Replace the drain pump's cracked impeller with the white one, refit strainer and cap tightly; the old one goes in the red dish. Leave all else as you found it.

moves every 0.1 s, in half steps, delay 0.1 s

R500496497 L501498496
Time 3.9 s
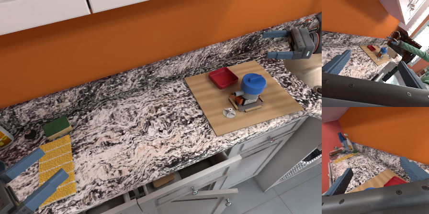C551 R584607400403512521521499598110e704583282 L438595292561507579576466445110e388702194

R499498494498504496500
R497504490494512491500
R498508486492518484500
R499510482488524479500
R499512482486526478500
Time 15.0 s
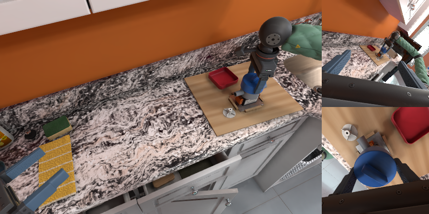C551 R581643388500600500490500600083e690601325 L439595292561507579576466445110e388702193

R498496496500390500500
R498496496500388500500
R498496496500388500500
R498496496500388500500
R498496496500386500500
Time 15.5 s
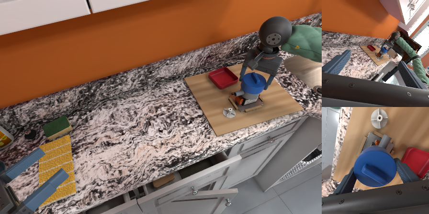C551 R581643388500600500412500547083e690609328 L439595292560507579576466445110e388702193

R498496496500386500500
R498496496500388500500
R498496496500388500500
R501496496500398500510
R501496496500432500500
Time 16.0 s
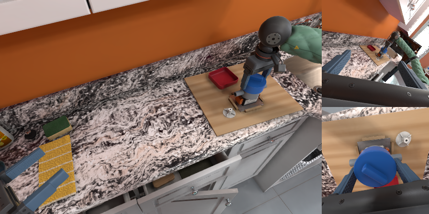C551 R581643388500600500413500451083e690614330 L439595292560507579576466445110e388702193

R501498496500472500500
R500496497
R500496497500508500500e492514514
R501496498501544498500e493512512
R501496498501586498500
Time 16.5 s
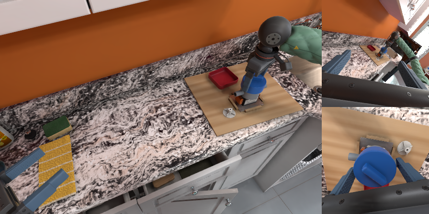C551 R581643388500600500422500438093e690616330 L439595292560507579576466445110e388702193

R501496496500608500500
R501496496502612501500
R501496496502612501500
R500496497500612500500
R500498497500610500500
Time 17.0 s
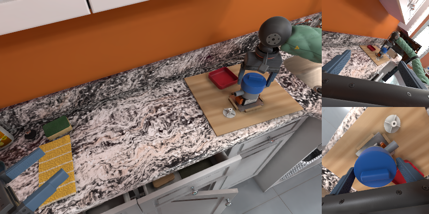C551 R581643388500600500404500528093e690612329 L439595292560507579576466445110e388702193

R501498498500610500500
R502494497502610501500
R501496496502612501500e494484501
R500496497500612500500
R500496497500612500500
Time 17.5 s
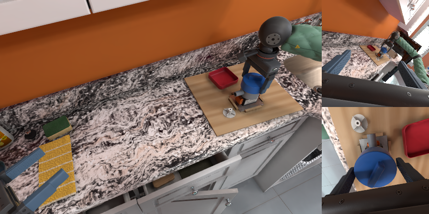C551 R581643388500600500481500598093e690604326 L439595292560507579576466445110e388702193

R500496497500612500500
R501496496502610501500
R502496497502610501500
R500496497500610500500
R500496497500612500500
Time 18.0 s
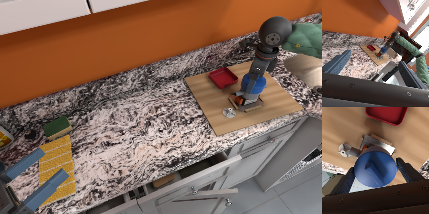C551 R581643388500600500573500569093e689593322 L439595292560507579576466445110e388702193

R500498497500612500500
R501496496500610500500
R502496497500612500500
R500496497502610501500
R500496497502610501500
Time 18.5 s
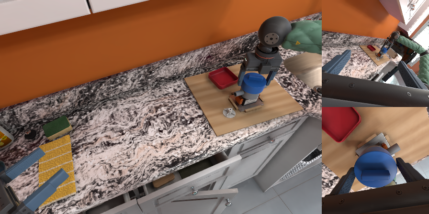C551 R581643388500600500599500486093e685580317 L439595292560507579576466445110e388702193

R500496497500612500500
R501496498500610500500
R500496497500610500500
R501496496500612500500e449428482
R501496496500610500500
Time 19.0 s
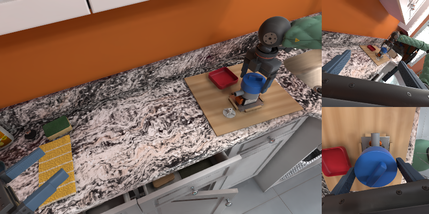C551 R581643388500600500542500409093e677561309 L438595292560507579576466445110e388702193

R501496498500612500500
R501496498500610500500
R500496497500602500500
R501496496500566500500e450460494
hold
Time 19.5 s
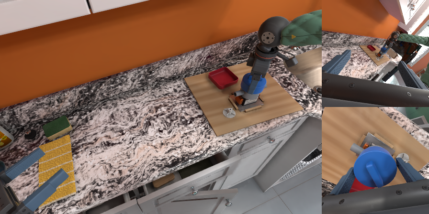C551 R580643388500600500447500415093e658539300 L438595292560507579576466445110e388702194

hold
hold
R500496497501500498480
hold
hold
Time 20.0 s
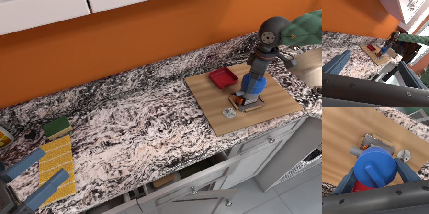C551 R581643388500600500446500416084e658539300 L439595292560507579576466445110e388702194

hold
R500496497500492500500
R500494497500454500500
R500494497500414500500
R500494497500394500500
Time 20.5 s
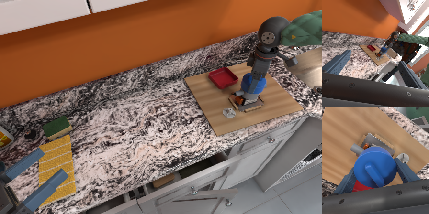C551 R581643388500600500465500406084e661541301 L438595292561507579576466445110e388702194

R500494497502390501500e562586548
R500494497500388500500
R500494497500386500500
R500494497500388500500
R500494497500388500500
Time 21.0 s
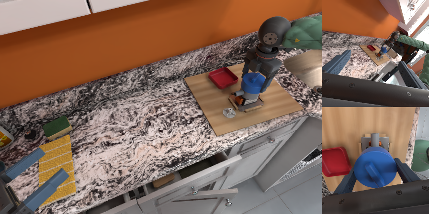C551 R581643388500600500559500419084e677561309 L439595292560507579576466445110e388702193

R500494497500388500500
R500494497500386500500
R500494497500390500500
R500492497500390500500
R500492497500388500500
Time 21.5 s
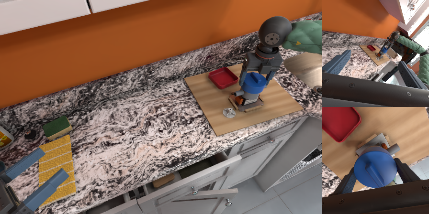C551 R581643388500600500600500505084e686580317 L439595292561507579576466445110e388702193

R500492497500388500500
R500492497500386500500
R500492497500388500500
R500492497500390500500
R500492497500388500500
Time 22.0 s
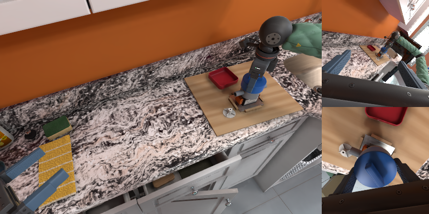C551 R581643388500600500549500587084e689595322 L439595292561507579576466445110e388702193

R500492497500390500500
R500492497500390500500
R500492497500388500500
R500492497500388500500
R500492497500388500500
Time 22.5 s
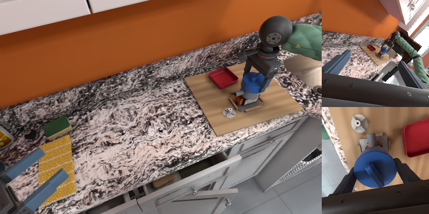C551 R581643388500600500452500588084e690605326 L439595292560507579576466445110e388702193

R500492497501390498500
R500492497500388500500e491542526
R500490497500390500500
R500490497501388498500
R500490497500388500500
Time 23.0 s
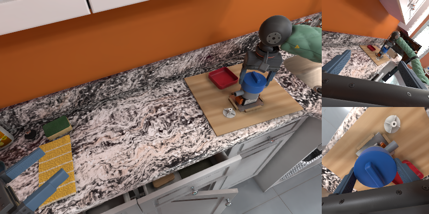C551 R581642388500600500400500507084e690613329 L439595292560507579576466445110e388702193

R500490497500392500500
R500490497502398501500
R500488497502434501500
R500488497500472500500
hold
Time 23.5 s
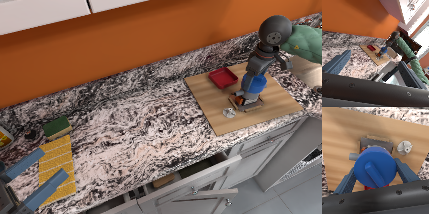C551 R581642388500600500425500434084e689616331 L439595292560507579576466445110e388702193

hold
R500492497502500501510
R500494497502508501500
R500496497500546500500
R500500497500588500500
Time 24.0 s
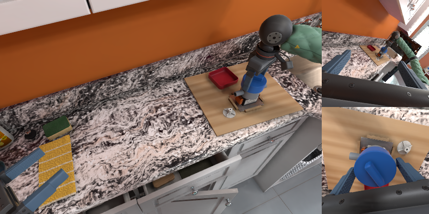C551 R581642388500600500422500438094e690616331 L438595292560507579576466445110e388702193

R501500498500610500500
R502496497500614500500e494494505
R501496496500612500500
R500496497500614500500
R500496497500614500500
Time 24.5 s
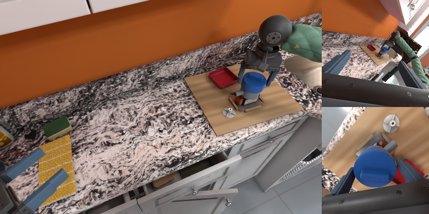C551 R581642388500600500405500530094e690613329 L439595292560507579576466445110e388702193

R501496496502614501500
R501496496502614501500e494486501
R502496497500614500500
R501498498500616500500
R500496497500616500500
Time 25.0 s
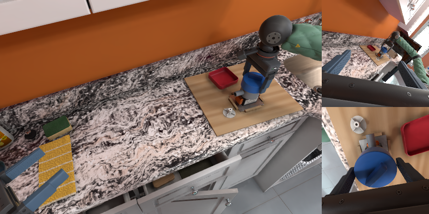C551 R581642388500600500477500597094e690606327 L439595292560507579576466445110e388702193

R500494497500614500500
R500496497500606500500
R501496496500568500500
R501496496502528501500
hold
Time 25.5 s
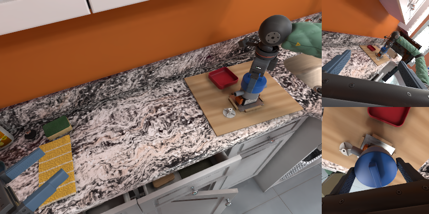C551 R581642388500600500555500583094e689597324 L438595292560507579576466445110e388702193

R501496498500500500480
R500496497
hold
hold
hold
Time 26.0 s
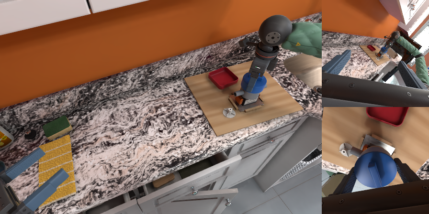C551 R581642388500600500556500583084e689597323 L439595292560507579576466445110e388702193

hold
R501496496501492498500
R501496496501454498500
R501496496500412500500
R501496496500388500500
R500496497500388500500
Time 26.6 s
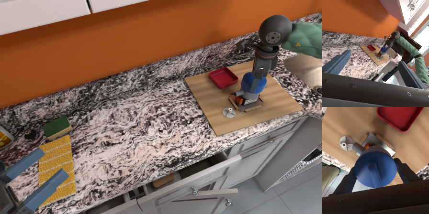C551 R581642388500600500527500596084e690600325 L438595292560507579576466445110e388702193

R500496497502386501500
R501496498502386501500
R501496498500384500500
R501494498502388501500
R501494498502384501500
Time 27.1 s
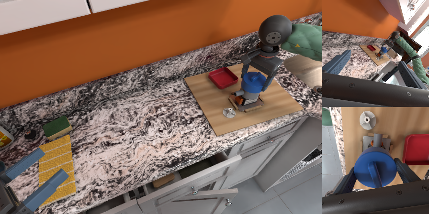C551 R581642388500600500432500573084e690609328 L438595292560507579576466445110e388702193

R500494497500384500500
R500494497500386500500
R500496497500388500500
R500496497500384500500
R500494497500394500500e490530520
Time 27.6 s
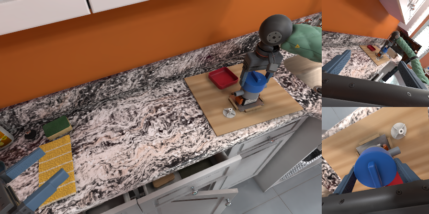C551 R581642388500600500402500479084e690614330 L439595292561507579576466445110e388702194

R500494497500430500500
R500492497
hold
R500494497
hold
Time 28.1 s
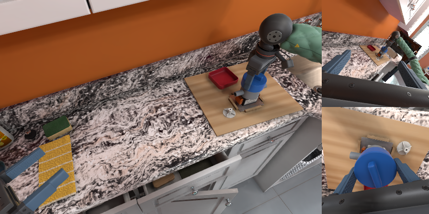C551 R581641388500600500425500434084e689617332 L439595292560507579576466445110e388702194

hold
R502472497502502501500
R504450498502506501500
R511442498500516500500e485500517
R520450500500526500500e497478498
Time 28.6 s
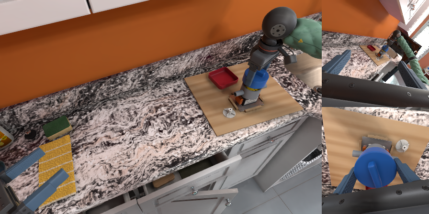C551 R581635388500600500423500437084e689618332 L439595292560507579576466445110e388702194

R534464505500534500500e511448471
R547474507500538500500e517430453
R552484506500538500500e518440451
R556496508500538500500e517458456
R556508511502538501500
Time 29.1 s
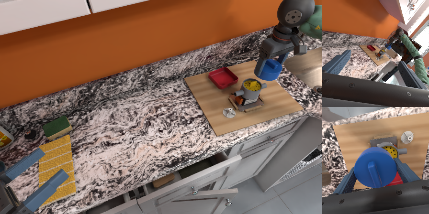C551 R592628390500600500407500464084e692604322 L439595292560507579576466445110e388702194

R552516510501536498500
R550522509501538498500
R547528507500538500500
R544534505500538500500
R538538505500538500500
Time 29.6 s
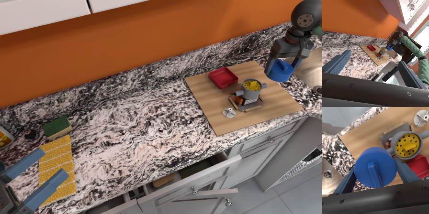C551 R606636394500600500400500501084e698596308 L439595292560507579576466445110e388702194

R534542505501538498500
R529546504501538498500
R525550503502538501500
R519550501502538501500
R514552501500538500500
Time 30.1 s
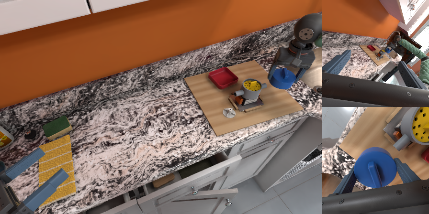C551 R613648396500600500405500532084e700593304 L438595292561507579576466445110e388702194

R511552498500538500500
R508550499500536500500
R504546498500532500500
R501542498500522500500
R500534497500512500526
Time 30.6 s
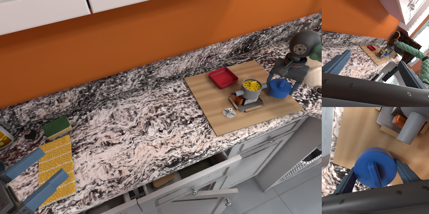C551 R615662396500600500420500560084e699591302 L439595292560507579576466445110e388702194

R500518497
hold
hold
hold
hold
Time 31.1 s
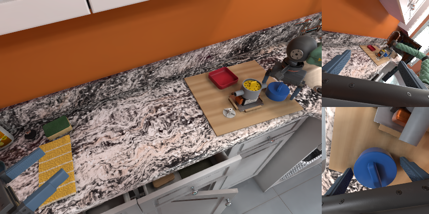C551 R615666396500600500422500562110e699591303 L439595292560507579576466445110e388702194

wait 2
R500470497
R498444496
R488432493497510508500
R474438491491520516460
R461444489485528521460
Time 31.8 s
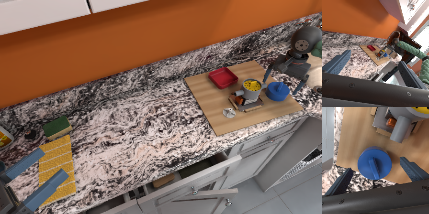C551 R612654395495600497426498568110e699590302 L438595292560507579576466445110e388702194

R451448486484528523460
R445452484485528521460
R443452483486530522460
R440454484485530524460
R440456484485528524480
